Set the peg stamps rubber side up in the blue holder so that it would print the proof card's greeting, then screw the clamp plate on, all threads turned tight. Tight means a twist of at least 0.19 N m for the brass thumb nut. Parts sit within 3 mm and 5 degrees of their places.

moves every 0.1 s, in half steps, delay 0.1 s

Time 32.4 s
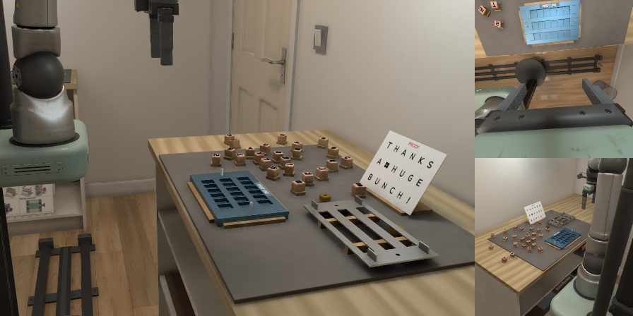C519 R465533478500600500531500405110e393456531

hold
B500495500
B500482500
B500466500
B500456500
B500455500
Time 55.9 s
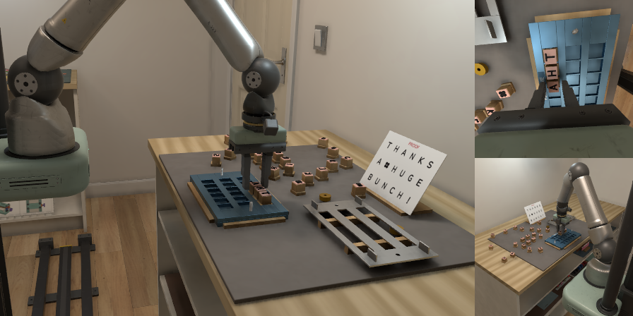C519 R512598490499600500405499468031e451479517

R484470592498450507500
R480486616494434508503
R479496632492426507500
R477500634492424507500
R481504631492424507500
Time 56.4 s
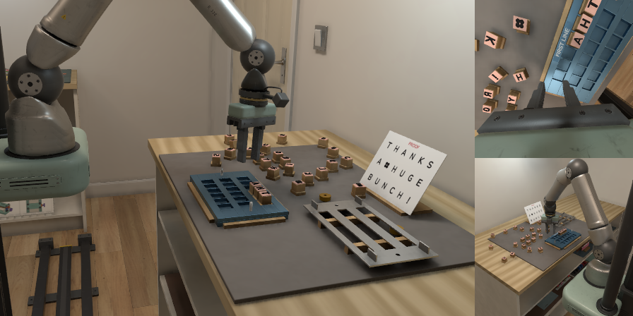C519 R507592516495600494433492426034e443473528

R481506633491426505500
R481506633491426503500e491504547
R481506633490426501500
R483508632490424501500
R484508634491424499500
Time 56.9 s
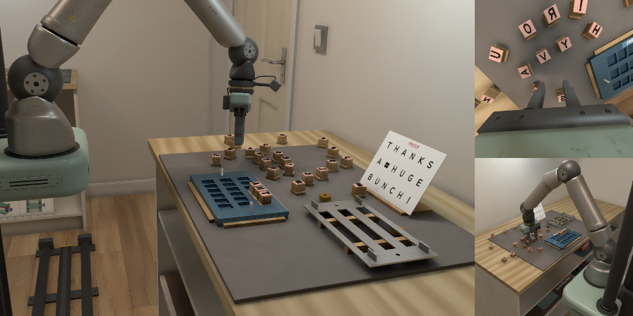C519 R502593552499598482499482402034e440474542

R486508627491430497500
R488506616492436496500
R491504587495452497500
R494502553497472499500
R498500524499488498500
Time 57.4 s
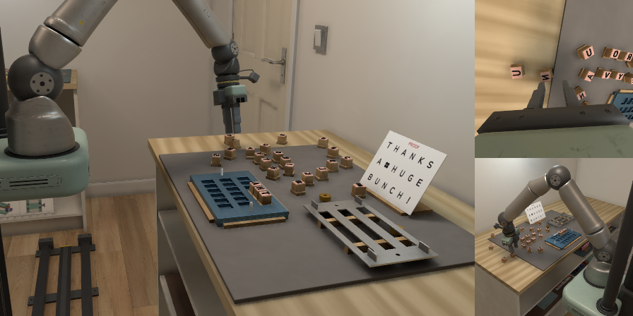C519 R499595583513597478553474419034e438478556

hold
hold
R501500497500500500500
R502502499
R501512497
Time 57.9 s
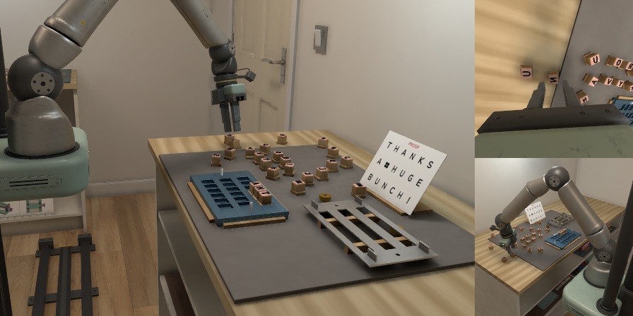C519 R498595588516596478559473424034e437478557

R505524496
R506534494
R508536491
R506532492
R504524494
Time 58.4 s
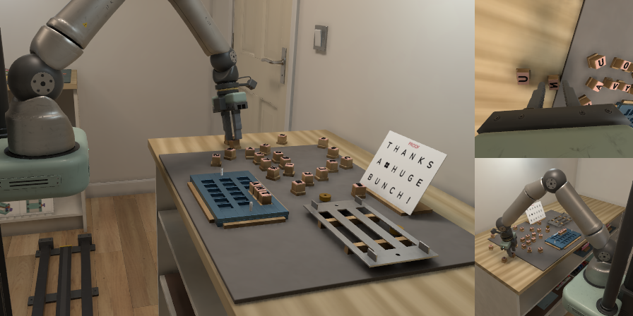C519 R500602586516596478560473424034e440481559

R501512497
R500504500500502500466
hold
R500500500
hold
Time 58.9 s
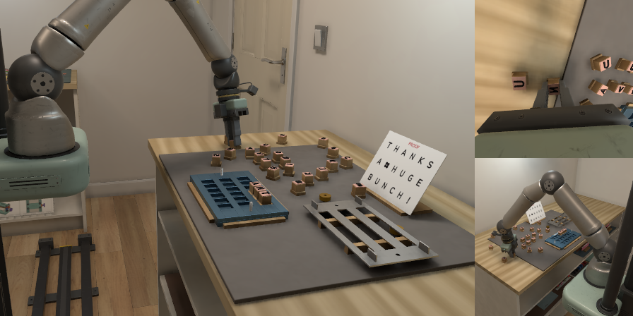C519 R500605586516596478559473424019e442483560

R500498500
R500488500
R501474496501502502500
R501456478501512502500
R504444454503526503500
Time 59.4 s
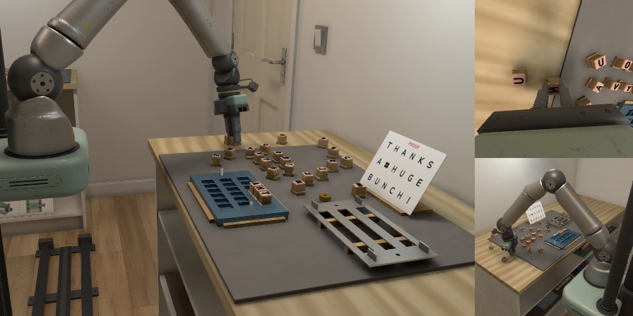C519 R500601585515596478558474423019e441481559

R506448422506546504500
R509464396508564504500
R511482380509574503500
R511494374511576501500
R512500373510578499500
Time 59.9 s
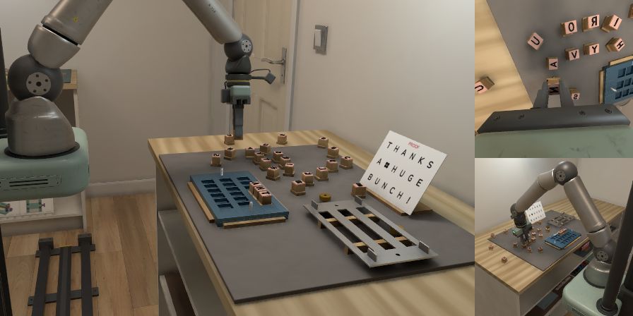C519 R502591563502598480517480404019e439474546

R515502375510578499500
R515504375509576497500
R514504373509578495500
R517504374508578493500
R518504376508576491500
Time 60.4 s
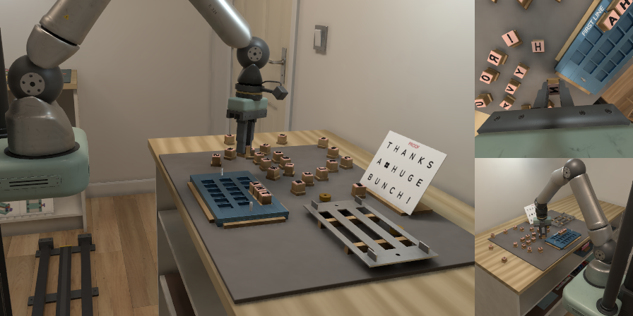C519 R506592524494600493440491421019e442473532

R517504380506572492500
R515502394506564492500
R512502422502546493500
R508502453501528496500
R504500480499514498500
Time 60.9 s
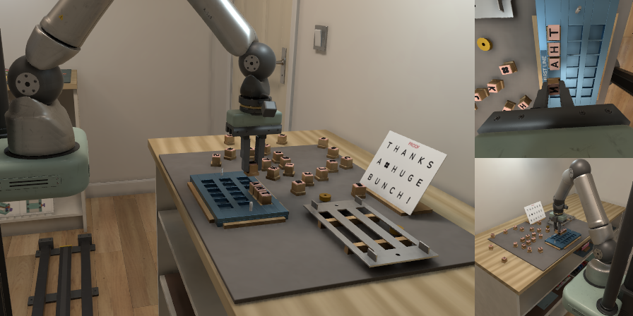C519 R510592498499600500407499463019e445474520

R500500494
hold
hold
R501508502
R499518503
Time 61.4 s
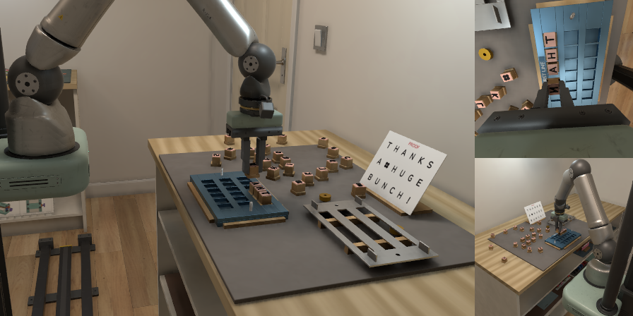C519 R510593496500600500405500469019e446475520

R499524503
R501528502501500502500
R500526500
R500522500
R497516499
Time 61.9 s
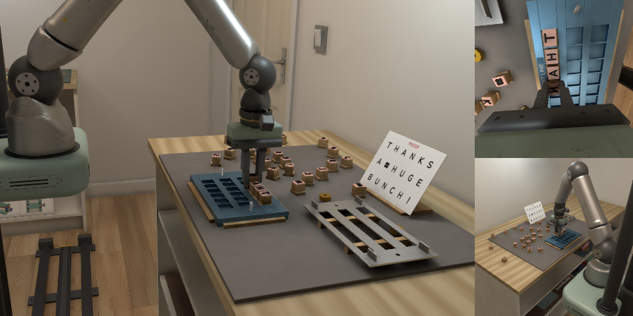C519 R510599496499600500405499469019e449478519

R497512499
hold
hold
R500500500498500501512
hold
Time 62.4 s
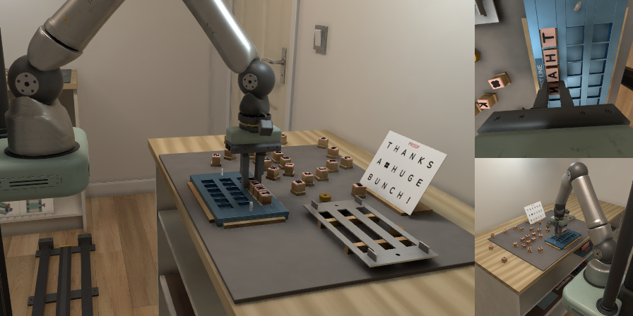C519 R510601496499600500405499469023e450479519

R500500500500500500500
hold
R500498500
R500490500
R501480502
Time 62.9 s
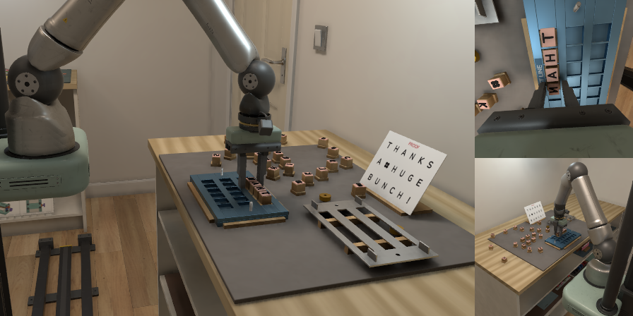C519 R510601496499600500405499469031e450479519

R508466506
R518458511500502500500
R541466522500504500500
R565480535500506500503
R587496547500508500500
